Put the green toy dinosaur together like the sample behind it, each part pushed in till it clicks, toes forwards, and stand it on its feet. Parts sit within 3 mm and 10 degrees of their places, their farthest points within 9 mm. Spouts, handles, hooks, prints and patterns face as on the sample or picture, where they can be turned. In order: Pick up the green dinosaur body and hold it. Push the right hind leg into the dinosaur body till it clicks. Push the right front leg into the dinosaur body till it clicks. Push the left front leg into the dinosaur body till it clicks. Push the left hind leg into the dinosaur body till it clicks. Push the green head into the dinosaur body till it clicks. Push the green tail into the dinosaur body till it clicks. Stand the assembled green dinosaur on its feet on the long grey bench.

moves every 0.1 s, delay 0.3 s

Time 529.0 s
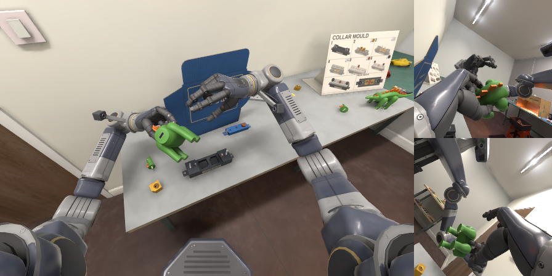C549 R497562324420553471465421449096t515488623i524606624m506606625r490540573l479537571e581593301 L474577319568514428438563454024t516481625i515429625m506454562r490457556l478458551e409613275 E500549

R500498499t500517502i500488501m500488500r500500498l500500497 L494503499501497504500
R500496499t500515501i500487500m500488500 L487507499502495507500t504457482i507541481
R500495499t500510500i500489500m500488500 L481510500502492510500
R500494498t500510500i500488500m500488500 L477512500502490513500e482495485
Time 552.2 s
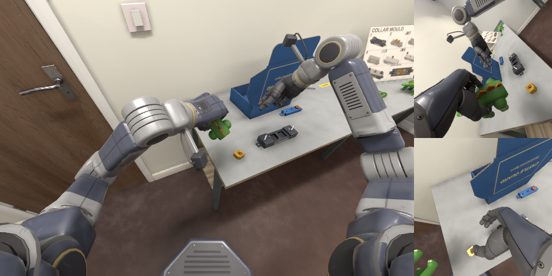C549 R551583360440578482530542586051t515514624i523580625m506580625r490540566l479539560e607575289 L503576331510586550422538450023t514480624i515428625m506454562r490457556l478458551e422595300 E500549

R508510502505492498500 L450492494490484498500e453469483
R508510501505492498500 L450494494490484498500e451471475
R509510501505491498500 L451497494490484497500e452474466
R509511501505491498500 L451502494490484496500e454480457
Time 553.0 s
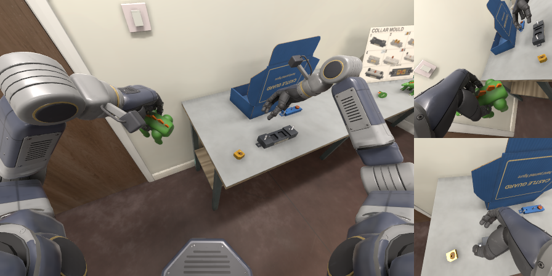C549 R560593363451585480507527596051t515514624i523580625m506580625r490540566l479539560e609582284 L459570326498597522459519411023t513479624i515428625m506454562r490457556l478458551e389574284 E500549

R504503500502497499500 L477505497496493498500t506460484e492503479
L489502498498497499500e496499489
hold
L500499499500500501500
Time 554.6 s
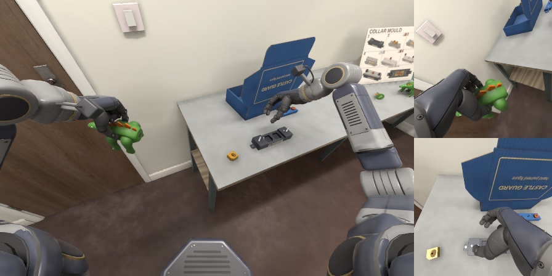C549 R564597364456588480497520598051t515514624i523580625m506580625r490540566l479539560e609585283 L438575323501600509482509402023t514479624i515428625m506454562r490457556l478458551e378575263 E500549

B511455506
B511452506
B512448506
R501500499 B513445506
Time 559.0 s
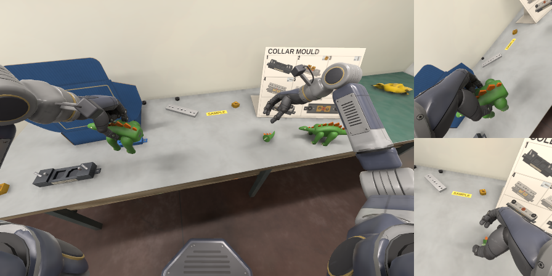C549 R564597364456588480497520598051t515514624i523580625m506580625r490540566l479539560e609585283 L437575323501600509482509402023t515480624i515428625m506454562r490457556l478458551e378575263 E500549

hold
R502502499501498499500
R505506501503495499500
R508511502505491498500
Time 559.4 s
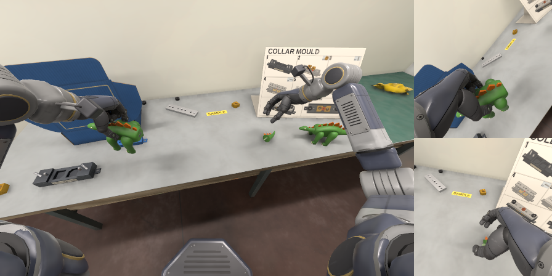C549 R564597364456588480497520598051t515514624i523580625m506580625r490540566l479539560e609585283 L437575323501600509482509402023t515480624i515428625m506454562r490457556l478458551e378575263 E500549

R510514502507488497500
R512515503508487497500
R513516503508486497500
R512517503508486496500
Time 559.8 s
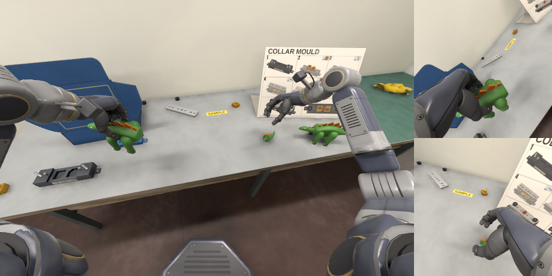C549 R566601365460590481487515598051t515514624i523580625m506580625r490540566l479539560e609586282 L437575323501600509482509402023t515480624i515428625m506454562r490457556l478458551e378575263 E500549

R512517503508486496500
R512517503508485496500
R512516503508485496500
R512516502508486497500
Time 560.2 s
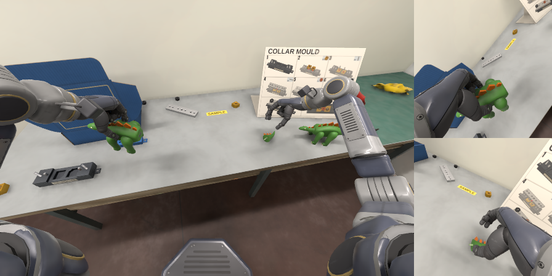C549 R572609367469594484467505594051t515514624i523580625m506580625r490540566l479539560e608590280 L437575323501600509482509402023t515480624i515428625m506454562r490457556l478458551e378575263 E500549

R511515502508488497500
R508512501506491497500
R506507500504493498500e501498501
R503503500
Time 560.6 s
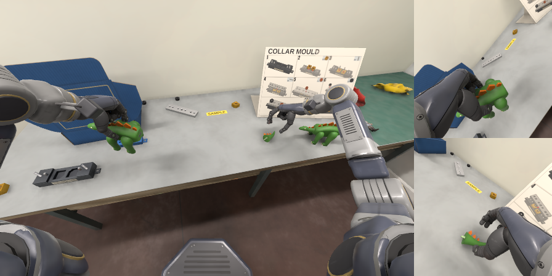C549 R578616368476597490447496585051t515514624i523580625m506580625r490540566l479539560e607592280 L437575323501600509482509402023t515480624i515428625m506454562r490457556l478458551e378575263 E500549

hold
hold
hold
hold
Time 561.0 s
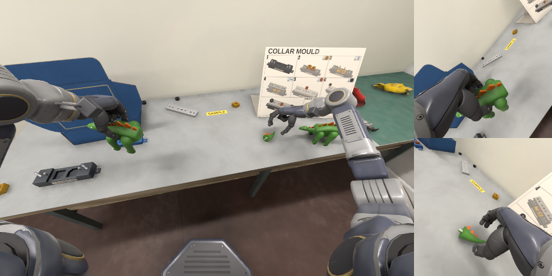C549 R580619369479598493440493580051t515514624i523580625m506580625r490540566l479539560e607593280 L437575323501600509482509402023t515480624i515428625m506454562r490457556l478458551e378574263 E500549

hold
R501499499
hold
Lt504460484
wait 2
R499504499
R497510498
R495517497500500499500
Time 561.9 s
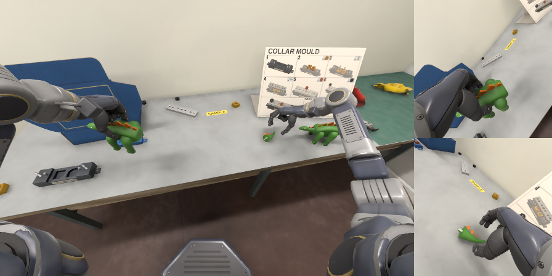C549 R580619369479598493440493580051t515514624i523580625m506580625r490540566l479539560e607592280 L437575323501600509482509402023t515480624i515428625m506454562r490457556l478458551e378574263 E500549

R495520497
R496518498
R497515498
R498511498
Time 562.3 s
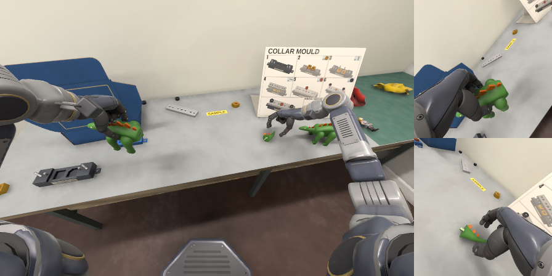C549 R579624369480598493440494580051t515514624i523580625m506580625r490540566l479539560e606595279 L437575323501600509482509402023t515480624i515428625m506454562r490457556l478458551e378574263 E500549

R498506498
R499502499
R500500499
hold
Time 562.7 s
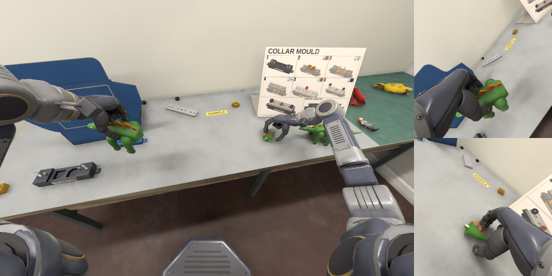C549 R578631368480598493440494580051t515514624i523580625m506580625r490540566l479539560e604599278 L437575323501600509482509402023t515480624i515428625m506454562r490457556l478458551e378574263 E500549

hold
Rt500506500i500495500m500495500
hold
Ri500495500m500495500
Rt500504500i500495500m500495500
Rt500504500i500495500m500495500
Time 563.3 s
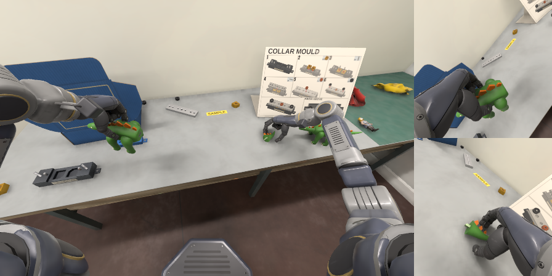C549 R578631368480598493440494580047t515515625i524577626m506578625r490540566l479539560e604599278 L437575323501600509482509402023t515480624i515428625m506454562r490457556l478458551e378574263 E500549

Rt500504500i500495500m500495500
Rt500504500i500494500m500495500
Rt500504500i500494500m500495500
Rt499505500i500494500m500495500
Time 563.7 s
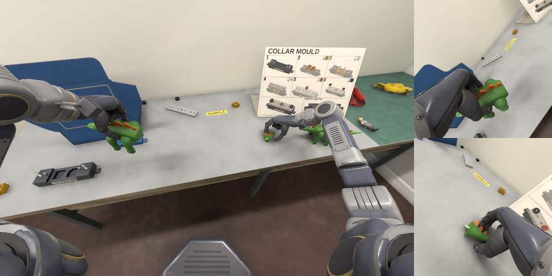C549 R578631368480598493440494580036t515521625i523571626m506572625r490540566l479539560e604599278 L437575323501600509482509402023t515480624i515428625m506454562r490457556l478458551e378574263 E500549

Rt499505500i500494500m500495500
Rt500505500i500494500m500495500
Rt500506500i500494500m500495500
Rt500501500i500499500m500495500
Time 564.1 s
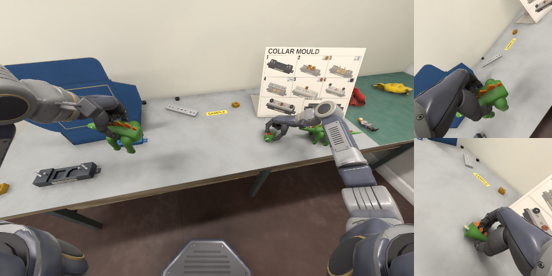C549 R578631368480598493440494580025t515525625i524565626m506566625r490540566l479539560e604599278 L437575323501600509482509402023t515480624i515428625m506454562r490457556l478458551e378574263 E500549

Ri500500499m500495500
Rm500495500
Rm500494500
Rt501507498i499496499m500499499
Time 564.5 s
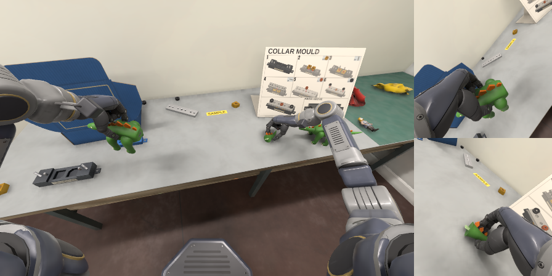C549 R578631368480598493440494580020t515526625i524562626m506560625r490540566l479539560e604599278 L437575323501600509482509402023t515480624i515428625m506454562r490457556l478458551e378574263 E500549

Rt501512497i499494499m500498498r500500498l500500499
Rt501516496i499493498m499496497r500500497l501500497
Rt501513497
Rt501510498i499495499m500496498r500500497l501501497
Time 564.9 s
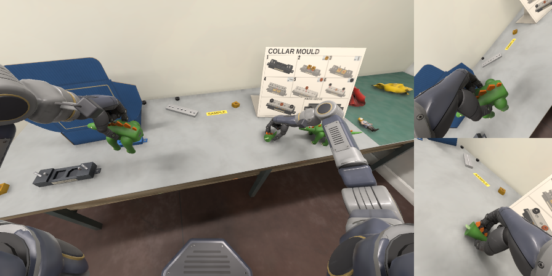C549 R578631368480598493440494580018t515526625i524562625m507557626r490540566l479539560e604599278 L437575323501600509482509402023t515480624i515428625m506454562r490457556l478458551e378574263 E500549

Ri499495499m500496498r500500497l501501497
R500497499
R500494499r500500497l500500498
R500487499r500500497l500500498
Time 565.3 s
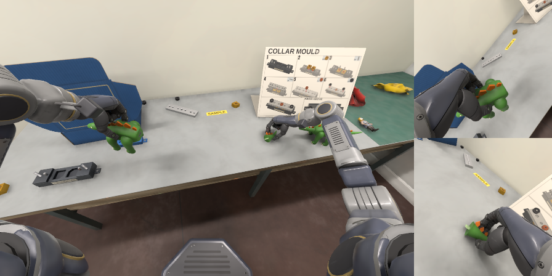C549 R578631368480598493440494580017t514528625i524562626m506558625r490540562l479539556e604599277 L437575323501600509482509402023t515480624i515428625m506454562r490457556l478458551e378574263 E500549

R500478499
R500474499e506486505
R500476499m500497499r499501499l500501499
R500483499
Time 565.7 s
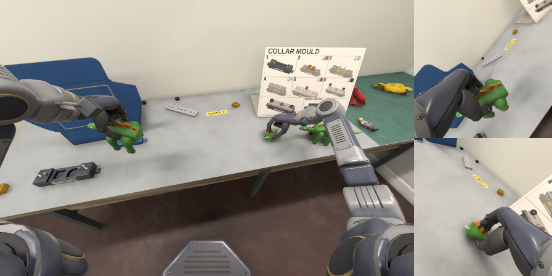C549 R578628368480598493440494580017t514528625i524562626m506558625r491540559l479540553e605598278 L437575323501600509482509402023t515480624i515428625m506454562r490457556l478458551e378574263 E500549

hold
Rr500501499l500501499
hold
hold
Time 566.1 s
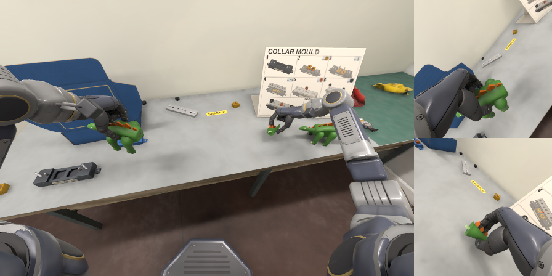C549 R578619368480598493440494580017t514528625i524562626m506558625r490541558l479541552e607594279 L437575323501600509482509402023t515480624i515428625m506454562r490457556l478458551e378575263 E500549

R495497498502501501500r500502499 L508501503499498500500
R489493498504502501500 L517504508497496499500
R482490497507504502500 L528507515495494498500
R476487497510506503500 L536509520493492498500
R472485497512507504500 L542510522493490498500e523478546
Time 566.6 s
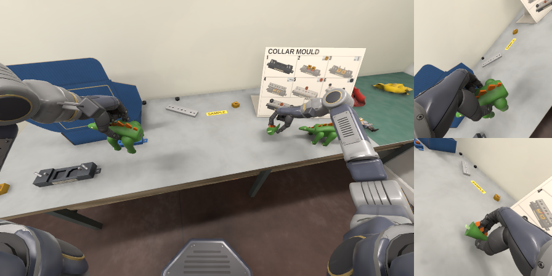C549 R577619368480598494441493580017t514528625i524562626m506558625r490542557l478542551e607594279 L439576324501600508483508402023t515480624i515428625m506454562r490457556l478458551e378574265 E500549

R469484496513507504500 L543511523493490498500e524470540
R468484495513507504500 L543511523493490497500t503460485e529474538
R468484496513507504500 L543510523492489497500e537486540
R468485496513507504500 L543511523492489497500e542494538
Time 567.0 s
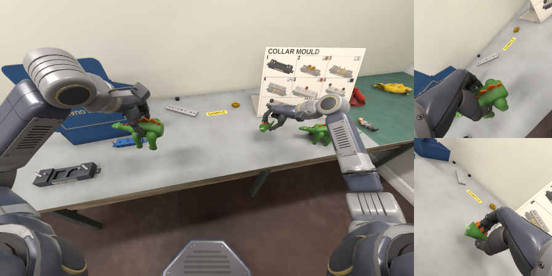C549 R566613368476597510448479583017t514528625i524562626m506558625r490543556l478542551e605601273 L454580332503600498495498400023t515480624i515428625m506454562r490457556l478458551e386566282 E500549

R467484497513507504500 L543511524493490497500e542496532
R467484496513507504500 L543512523493490497500e544497528
R467485496513507504500 L542511523493490497500e547499525
R469485496512507503500 L541511522493490497500e546500520
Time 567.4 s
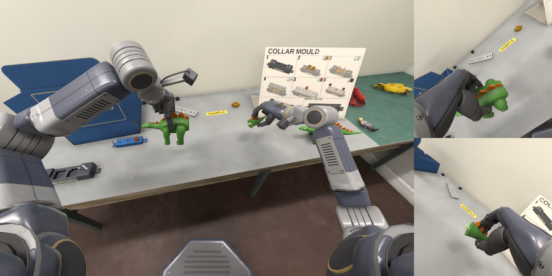C549 R552607367473591531459459582017t514528625i524562626m506558625r490543556l478542551e600610268 L473586342509599486511486402023t514480624i515428625m506454562r490457556l478458551e402558299 E500549

R472486496511506503500 L538511520493491497500e544501516
R479490497509505502500 L529508516495493498500e534501510
R486494498506503501500 L519505510497495499500
R493497499 L509501504
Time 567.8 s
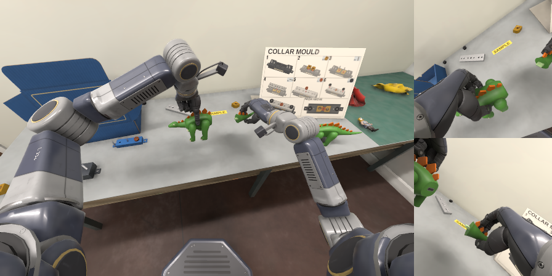C549 R538599367472581551471442576017t514528625i524562626m506558625r490543556l478542551e591618266 L492591353515596477525473407023t514480624i515428625m506454562r490457556l478458551e422557310 E500549

R498498499 L502499500
hold
hold
R495500496501502501500
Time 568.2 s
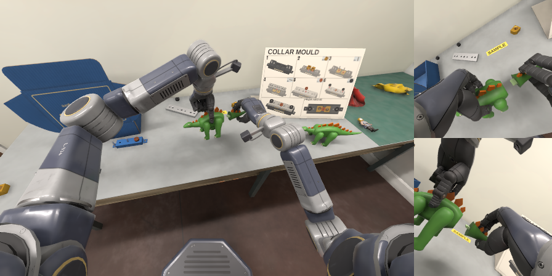C549 R531597367473576560476435572017t514528625i524562626m506558625r490543556l478542551e585622264 L502595358519594472532467411023t514480624i515428625m506454562r490457556l478458551e433558313 E500549

R491500494501503502500e491508498
R488500493501503502500e491507499
R489499494
R491499496 Lt506460485
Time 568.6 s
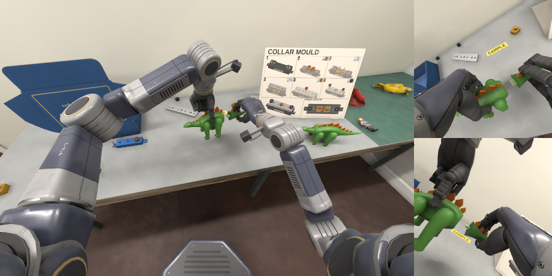C549 R530597366473575560477434572017t514528625i524562626m506558625r490543556l478542551e584623264 L502594358519594473532468411023t514480624i515428625m506454562r490457556l478458551e433558313 E500549

R494499497
hold
hold
hold
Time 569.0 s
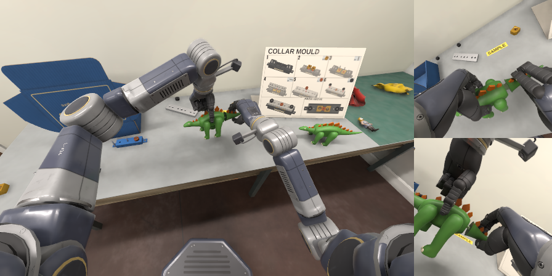C549 R526596364474574562480433572017t514528625i524562626m506558625r490543556l478542551e581624264 L502594358519594473532468411023t514480624i515428625m506454562r490457556l478458551e433558313 E500549

Rt502515496i499491497m499494497
Rt502520494i498489496m499492496
R498499499
R496499498t502520494
R495499497
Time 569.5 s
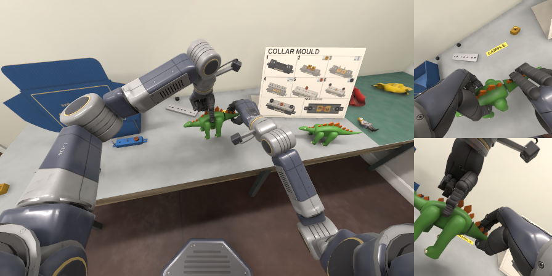C549 R525596364474574562480433572017t515528625i524562626m506558625r490543556l478542551e580624264 L502594358519594473532468411023t515480624i515428625m506454562r490457556l478458551e433558313 E500549

R494499497
R493499497
R494499496t504523493i499488496m500492496
R495498497t504525492i499487496m500490496 L501499499500500499500
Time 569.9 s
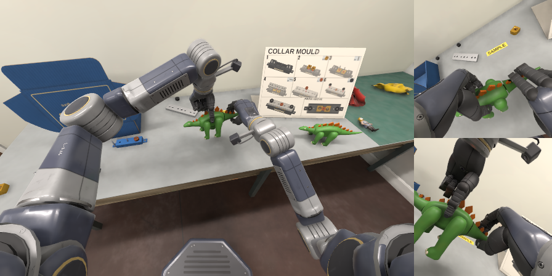C549 R524596364474574562480433572016t514528625i523561625m506557625r490543556l478542551e580625264 L502594358519594473532468411023t514480624i515428625m506454562r490457556l478458551e433558313 E500549

Rt505528490i498486495m500489495
hold
R496500497
R497500497t504521494i499489496m499492496
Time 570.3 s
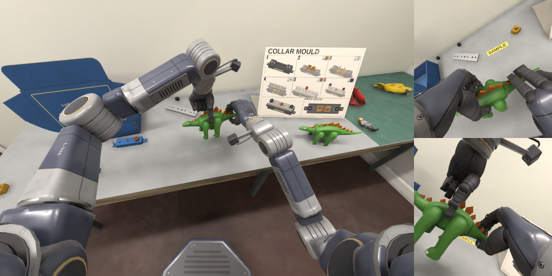C549 R523596363474574562480433572016t513528625i524561625m506557625r490543556l478542551e579625265 L502594358519594472532468411023t513480624i515428625m506454562r490457556l478458551e432558313 E500549

R500499498t501507499i500496499m500497499
R503499499t500499500i500501500m500501500
R503499500t500498500i500502500m500502500 L502498499
Rt500497500i500503500m500504500
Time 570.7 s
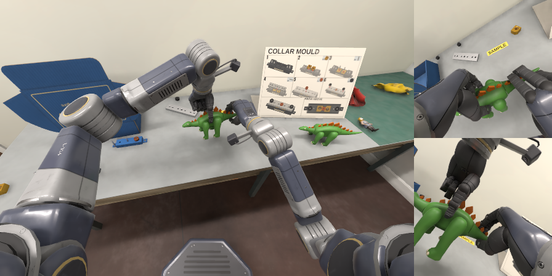C549 R523596363474574562480433572015t514528625i523561625m507557625r490543556l478542551e579625264 L502594358519594472532467411023t513480624i514428625m506454562r490457556l478458551e432558313 E500549

Rt500496500i500504500m500504500
Rt500490499i500512500m500515500r500498503l500499501
Rt501485499i500517500m500520500r500499503l500498505
R500499498t501490500r500498507l500499504
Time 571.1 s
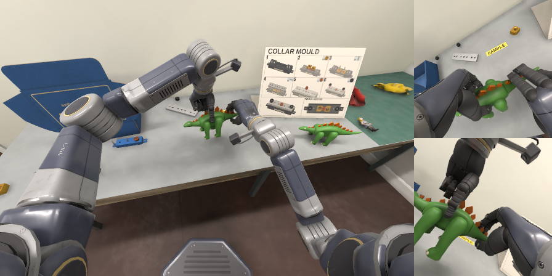C549 R524596364474574562480433572021t514526625i524563626m507559625r490543556l478542551e580625264 L502594358520594473532467411023t514480624i515428625m506454562r490457556l478458551e433558313 E500549

R501496496t501495500l500499503
R503491492r500500504l500500502
R509483486r500500502
R513478482r500500502l501500502
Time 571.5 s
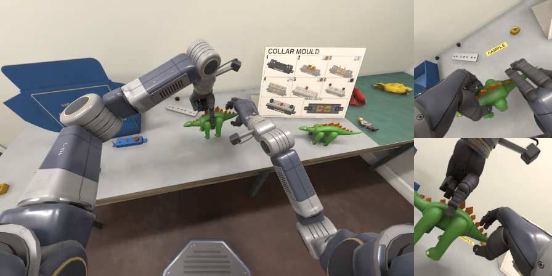C549 R524596364474574562480433572051t514513624i524579626m507578625r490541560l478540555e580625264 L502594358520594473532467411023t515480624i515428625m506454562r490457556l478458551e433558313 E500549

R513479483
R511484487l501500502
R506491493r500499501
hold
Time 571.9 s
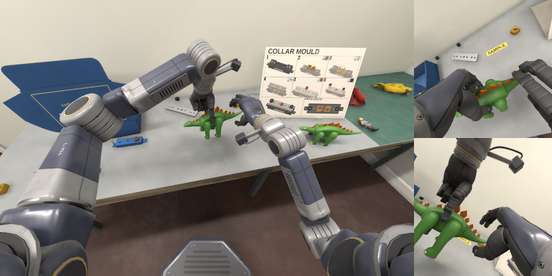C549 R528589358474574562480433572054t515512624i524581626m507581625r490541564l478540557e582624264 L502594358520594472532467411023t515480624i515428625m506454562r490457556l478458551e433558313 E500549

Rl500499501
R499499499
R500499498 L499499499
R505501494497501499500 L498501500501501500500
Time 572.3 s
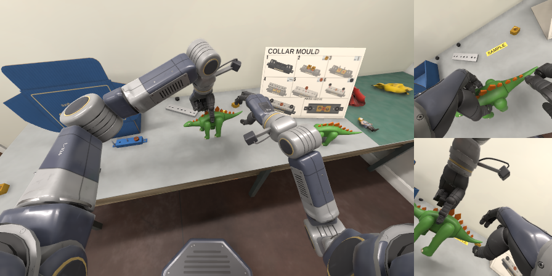C549 R531585355474574562480433572054t515512624i524581626m507581625r490540566l479540559e584622264 L502594358520594472532467411023t515480624i515428625m506454562r490457556l478458551e433558313 E500549

R511504488494502498500 L496504502502502500500
R518507481490502497500e513495497 L494508504504504499500
R524511474486502495500 L492511505506505499500
R527512471484503494500 L490514507507506499500
R528512470483504493500 L488516508508507499500e481511494
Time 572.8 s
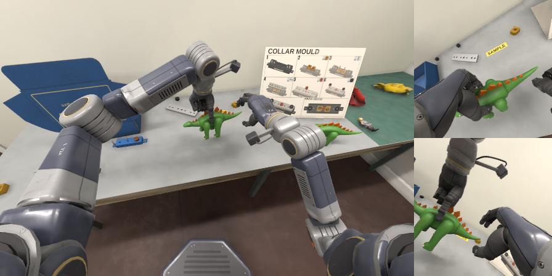C549 R533586353476577559480437575054t515512624i524581626m507581625r490540566l479539559e585622264 L501595359519595473530469410023t515480624i515428625m506454562r490457556l478458551e432559313 E500549

R528513470482503493500 L488517508508508498500e480511493
R529513471483503494500 L488517508508508498500
R529513472483503494500 L489515507508506499500
R526512473484503494500 L491512506507505499500
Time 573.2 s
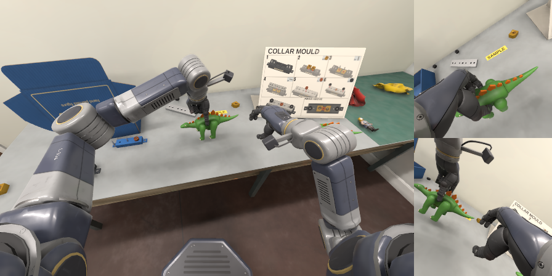C549 R546592340485590540480457588054t515512624i524581626m507581625r490540566l479539559e592619262 L497602362518597482521478405023t515480624i515428625m506454562r490457556l478458551e425563311 E500549

R520509479487503495500 L494509504504504499500
R514506486491502496500 L496505502503503499500
R507503492 L497502501
hold
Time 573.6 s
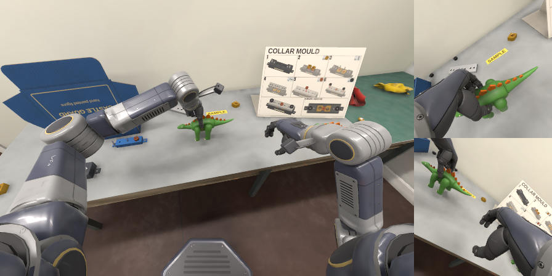C549 R559598327495598517481482597054t515512624i524581626m507581625r490540566l479539559e599615260 L493609366519598491511488401024t515480624i515428625m506454562r490457556l478458551e417569308 E500549

hold
hold
hold
hold
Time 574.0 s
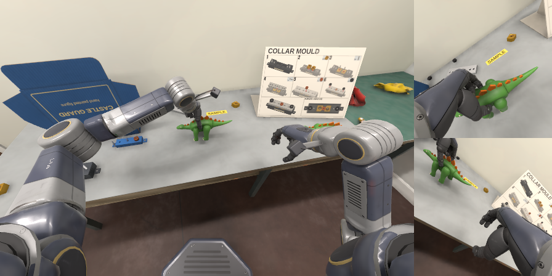C549 R563600323498600509483491598054t515512624i524581626m507581625r490540566l479539559e600614260 L492611367519598493508491401024t515480624i515428625m506454562r490457556l478458551e415571307 E500549

L501498499
R499500500
hold
L499499499
hold
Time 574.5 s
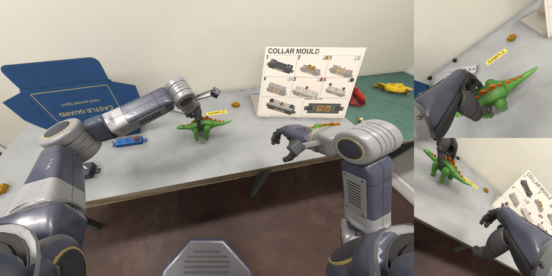C549 R562600323498600509483491598054t515512624i524581626m507581625r490540566l479539559e600613260 L492611367519598493508491401024t515480624i515428625m506454562r490457556l478458551e416571307 E500549

hold
L499503498
L499508498
L499512499
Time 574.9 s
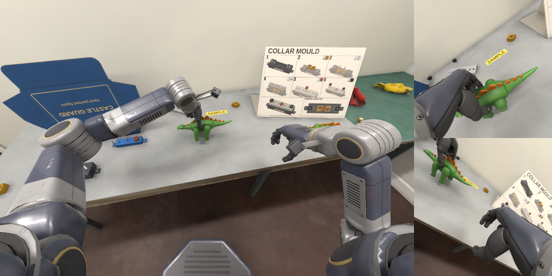C549 R562600324498600509483491598054t515512624i524581626m507581625r490540566l479539559e600614260 L492611367519598493508491401024t515480624i515428625m506454562r490457556l478458551e416571307 E500549

L499512499501500499500
L499508499
L499504498
hold
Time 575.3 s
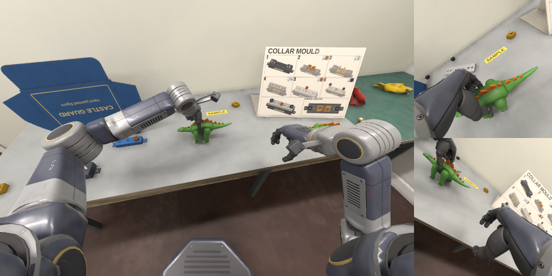C549 R562600324498600509483491598054t515512624i524581626m507581625r490540566l479539559e600614260 L492615367519598493508491401024t515480624i515428625m506454562r490457556l478458551e415573306 E500549

hold
hold
Lt503468490i505534487
Lt501489498i502512497
Lt500501500i498499500
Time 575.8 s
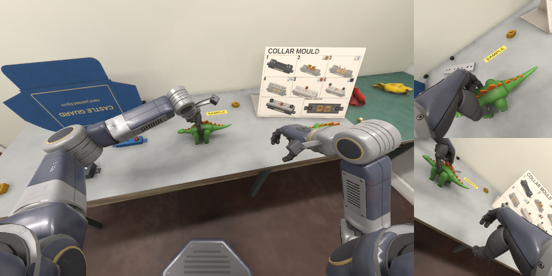C549 R562600324498600509483491598054t515512624i524581626m507581625r490540566l479539559e600614260 L492617367520598493508492401023t515480624i515428625m506454562r490457556l478458551e415575306 E500549

Lt500502500i495498500
Lt501503500i498497500
Lt500503500i499496500
Lt501512500i499487500m500501505r500502504l500502504
